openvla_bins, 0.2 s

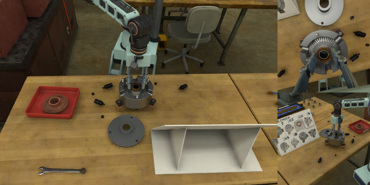R -11 -38 853, -6 68 73, -100 1 -9, 50. Base. Camera 1583, 6 -68 -73

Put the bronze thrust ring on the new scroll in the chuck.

128 130 130 128 128 128 75 128 128 128
